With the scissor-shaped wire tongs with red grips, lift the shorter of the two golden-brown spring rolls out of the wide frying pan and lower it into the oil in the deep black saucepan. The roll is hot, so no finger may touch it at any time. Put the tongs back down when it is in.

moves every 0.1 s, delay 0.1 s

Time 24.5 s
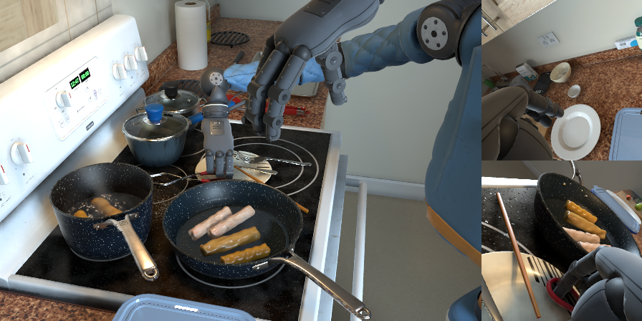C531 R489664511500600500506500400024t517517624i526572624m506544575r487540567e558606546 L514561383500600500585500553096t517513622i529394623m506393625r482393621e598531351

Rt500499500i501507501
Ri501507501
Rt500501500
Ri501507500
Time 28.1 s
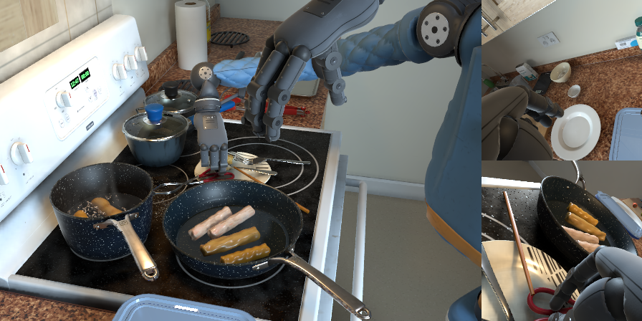C531 R485662514500600500514500401000t517539623i524557624m506544571r487540563e552605544 L514561383500600500585500553096t517513622i529394623m506393625r482393621e598531351

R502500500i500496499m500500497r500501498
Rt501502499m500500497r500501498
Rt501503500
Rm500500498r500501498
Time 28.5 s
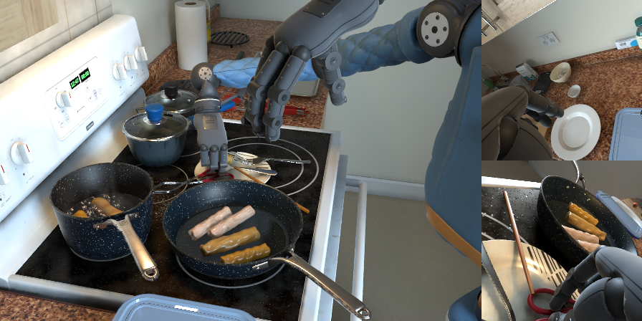C531 R485662514500600500514500401000t517540622i524556624m506544567r487541560e552605543 L514561383500600500585500553096t517513622i529394623m506393625r482393621e598531351

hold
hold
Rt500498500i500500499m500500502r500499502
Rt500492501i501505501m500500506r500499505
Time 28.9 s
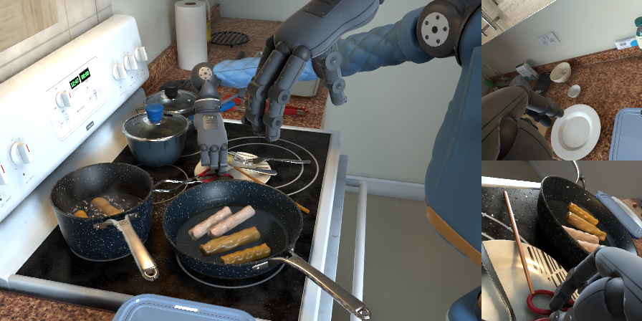C531 R485662514500600500514500401000t517541623i524556624m506544566r487542559e552605543 L514561383500600500585500553096t517513622i529394623m506393625r482393621e598531351

Rt500488501i501508501m500500506r500498507
Rt500488501i501508501m500500506r500500506
Rt500491501m500500504r500500503
Rt500497500
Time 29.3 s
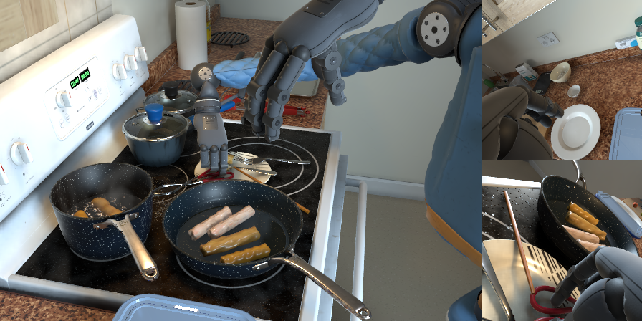C531 R485663514500600500514500401006t517530623i525563625m506544572r487540565e552605543 L514561383500600500585500553096t517513622i529394623m506393625r482393621e598531351

Rt499500500
R502497499500499500500t500501500
R503496500500493500500t500501500i500500501
R504496501500487500500
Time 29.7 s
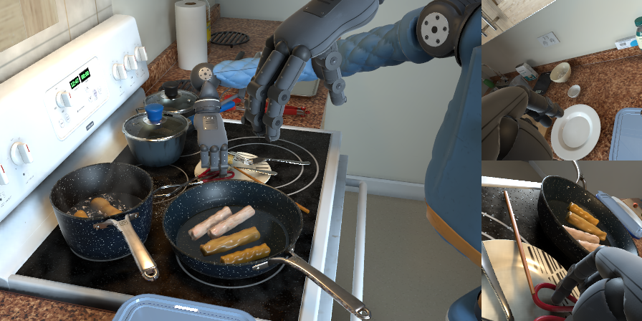C531 R485662514500600500514500401010t517528624i525565625m506544575r487541566e552605543 L514561383500600500585500553096t517513622i529394623m506393625r482393621e598531351

R505497501500485500500
R505498501500486500500
R503498501500492500500i500500499
R502498500
